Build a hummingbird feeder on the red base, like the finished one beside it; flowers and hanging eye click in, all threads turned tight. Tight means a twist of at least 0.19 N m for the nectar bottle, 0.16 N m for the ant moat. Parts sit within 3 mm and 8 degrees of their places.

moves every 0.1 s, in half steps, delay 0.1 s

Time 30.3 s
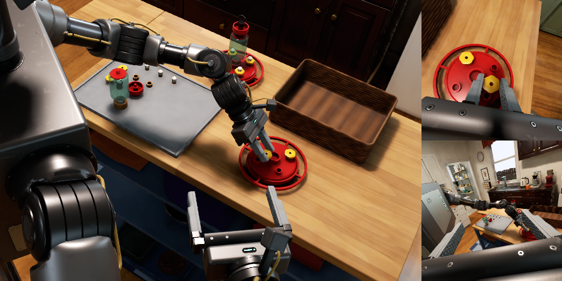C548 R523652362483507598599501517110e495692264 L561757471557577472456500410031e461702512

L507502493
hold
hold
L511504494
L524510488
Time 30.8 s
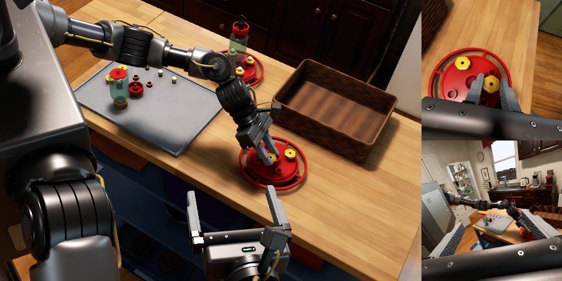C548 R522652362483507598599501517110e495692264 L563757469557577471455500411031e464701509

L533512482
L533512482
L524512488
L513512494
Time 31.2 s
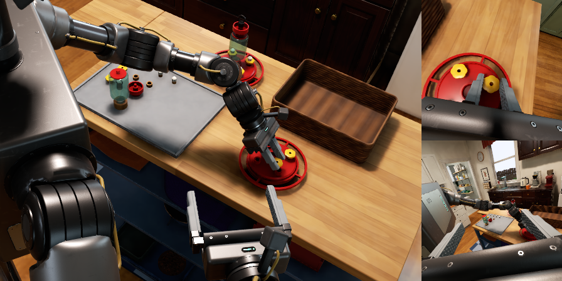C548 R522652362483507598599501517110e495692264 L568759466557577471455499411031e469700504

L504512497
L500512500
L498516502e496512490
L500520500
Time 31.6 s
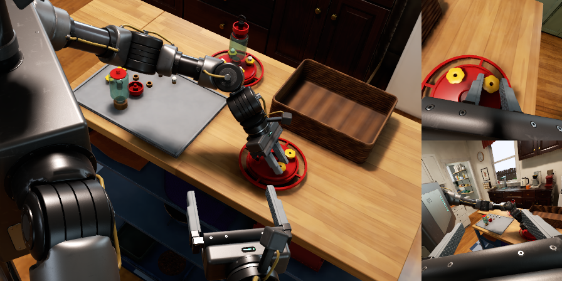C548 R522652362483507598599501517110e495692264 L570762465557577471455500411031e471700502

L500522500
L500520500
hold
L498518500
